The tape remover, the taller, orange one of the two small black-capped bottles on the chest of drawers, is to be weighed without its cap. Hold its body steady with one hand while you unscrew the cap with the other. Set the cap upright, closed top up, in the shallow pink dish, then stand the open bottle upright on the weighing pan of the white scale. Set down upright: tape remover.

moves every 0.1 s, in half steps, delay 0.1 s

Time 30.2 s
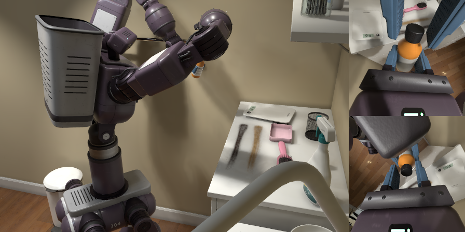C526 R530613629475593525577504563040e530573532 L529627631562548438429500429040e451539688

hold
hold
hold
hold
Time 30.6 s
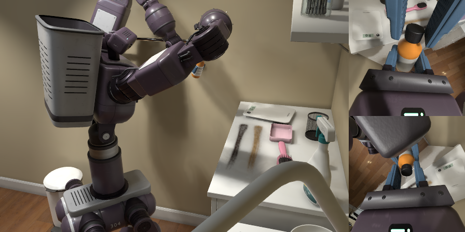C526 R530613629475593525577504563025e530573532 L529627631562548438429500429040e451539688

hold
R500500500502492500500
R500500500510456490500
R500500500523418480500
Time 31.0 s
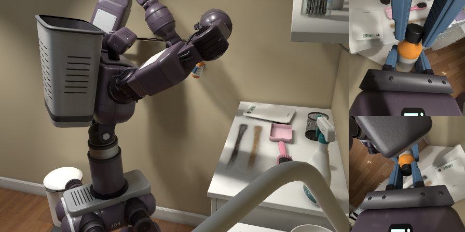C526 R530613629474593525576503564023e531573532 L529627631562548438430500429040e451539688

R500500500529394472500e510516500
R500500500531390472500
R500500500529388472500
R500500500529390472500e513520502
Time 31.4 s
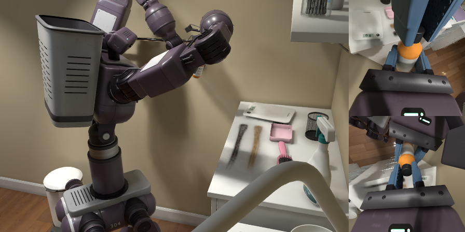C526 R530613629475593526522480595023e533576532 L529627631562548438430499429040e451539688

R500500500529390472500
R500500500529390472500
R498500500529388472500e511516504
R500500498529390470500
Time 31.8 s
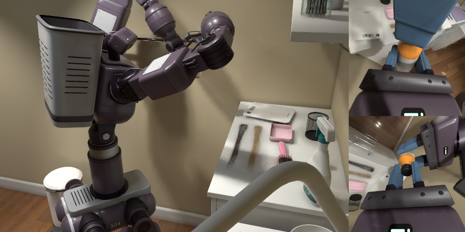C526 R530613629475593526446464576023e535581532 L529627631562548438430499429040e451540689

R500500498529390470500
R500502500529390470500
R500502500527390471500e513518506
R500500500529390470500
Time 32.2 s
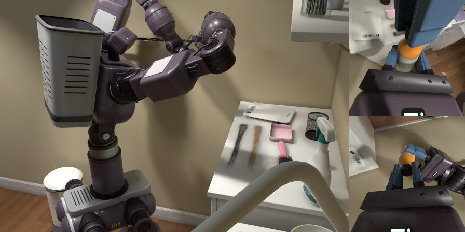C526 R530613629474593526405471508023e538585532 L529627631562548438429499429040e451539688

R500500500529390470500e509516504
R500502500529390470500
R502502500529390470500
R500502500529390470500e511520506
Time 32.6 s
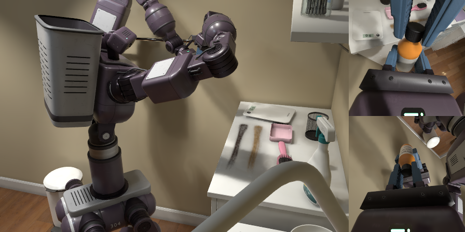C526 R530613629474593526424497435023e540589533 L529627631562548438430500429040e451539688

R500500500529390472500
R500500500529390470500
R500500500531390470500e511524504
R500500500531390472500
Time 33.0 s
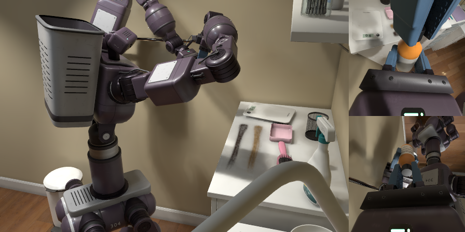C526 R530613629474593525491524403023e542594534 L529627631562548438430499429040e451539688

R500500500529390472500e512524508
R500502502529390470500
R500502502531390470500e510522508
R500500500530398474500
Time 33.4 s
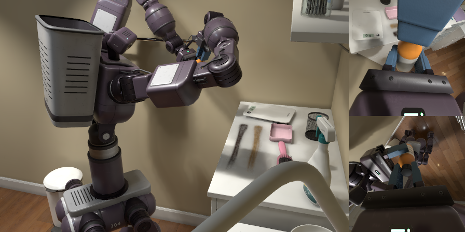C526 R530613629474593525565536433023e544599536 L529627631562548438430499429040e451539688

R502492498519434484500
R504488497507472493500
R504490497
R500494498500500500500
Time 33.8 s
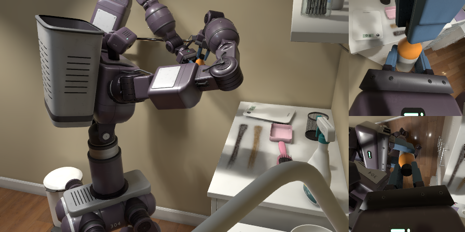C526 R531611629474593525592532476023e546602537 L529627631562548438429500429040e451539688

hold
R500500500
hold
R504490497498506500500
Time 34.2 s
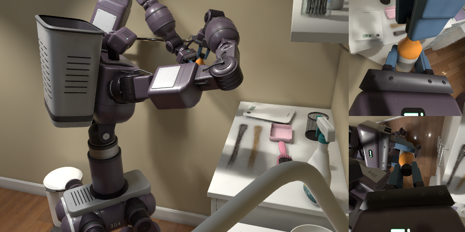C526 R531611628474593525592532476023e546601537 L529627631562548438429500429040e451539688

R509472492496516501500
R525462483494528501500
R548468471492542501500
R570486459488554502500e478484459
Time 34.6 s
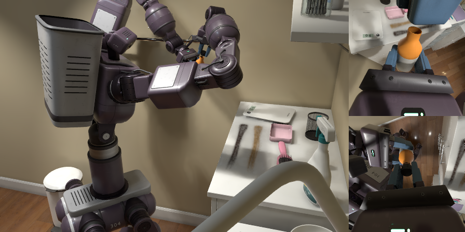C526 R533606627476594526589532467023e545599536 L529627631562548438429500429040e451539688

R586508450486562503500e475488454
R592528446486562503500
R590546447486560501500
R586560448488554500500
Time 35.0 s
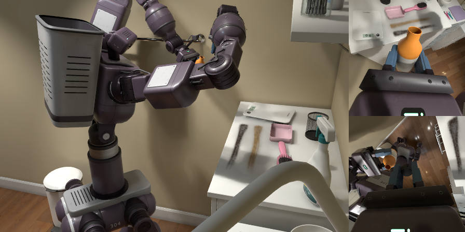C526 R549607618484595526567529432023e540597528 L529627631562548438429500429040e451539689

R584568450488552502500
R582572450490550502500
R581572453490548500500
R580572451488548500500e493512483
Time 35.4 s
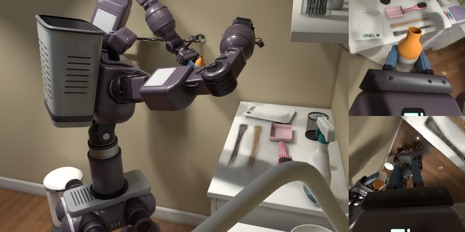C526 R566620607491597522537524410023e538601521 L529627631562548438429500429040e451539688

R581572453488548502500
R581572453490548502500
R581574453490548502500
R578572451488550500500
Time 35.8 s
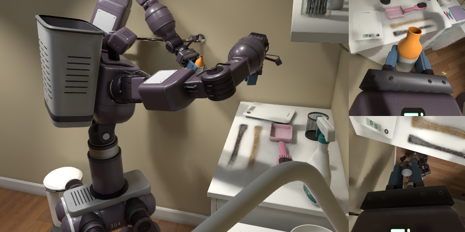C526 R582634597496598517504517402023e537604519 L529627631562548438429500429040e451539688

R578572451488550500500
R579572453490548500500
R581574453490548502500e516522519
R575578456490548502500
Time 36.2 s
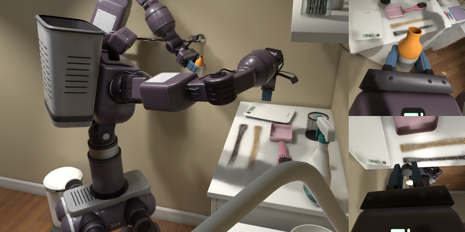C526 R598649587500599510470510405023e539609520 L529627631562548438429500429040e451539688

R568584459488548502500
R551588468490542500500
R533586482492534499500
R515574491494526499500
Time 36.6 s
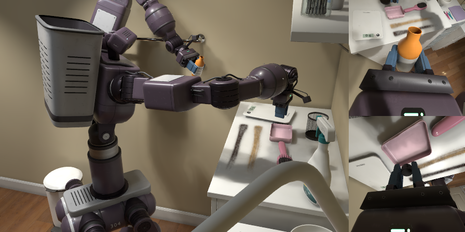C526 R612665579500600503441503419023e543616525 L529627631562548438429500429040e451539688

R504558497496518501500
R500540500498510500500
hold
hold
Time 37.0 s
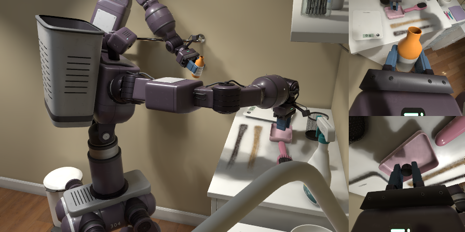C526 R614678577500600500430500428023e544621527 L529627631562548438429500429040e451539688

hold
hold
hold
R500504500
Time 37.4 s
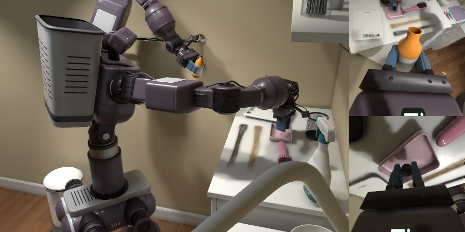C526 R614678578500600500430500429023e544621527 L529627631562548438429500429040e451539688

R500508500
R500512500
R500512500
R500512500
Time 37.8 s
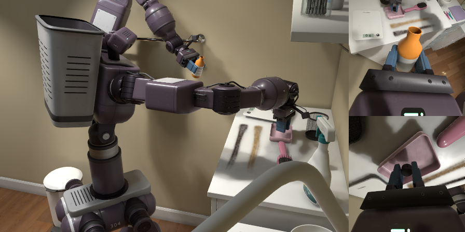C526 R614680578500600500430500428023e545622527 L529627631562548438429500429040e451539688

R500512500
R500512500e500498502
R500512500
R500510500
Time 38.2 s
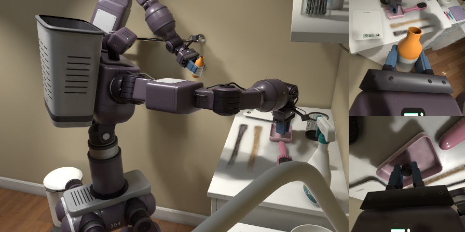C526 R614682578500600500430500428023e545622528 L529627631562548438429500429040e451539688

R500510500
R500510500
R500508500
R500508500
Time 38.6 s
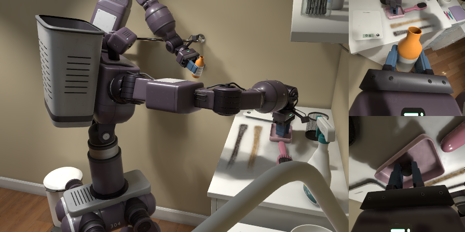C526 R614684578500600500430500428023e545623528 L529627631562548438429500429040e451539688

R500500500
hold
hold
hold
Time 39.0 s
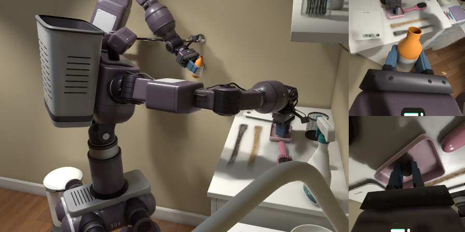C526 R614684578500600500430500428023e545623528 L529627631562548438429500429040e451539688

hold
hold
R500500500500502500514
hold
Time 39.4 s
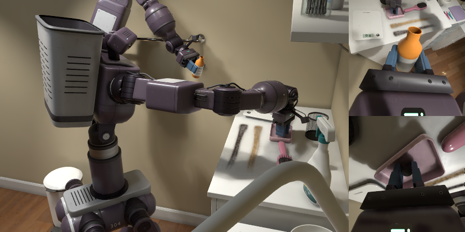C526 R614684578500600500430500428023e545623528 L529627631562548438429500429040e451539688

R500500498500500500500
hold
hold
hold
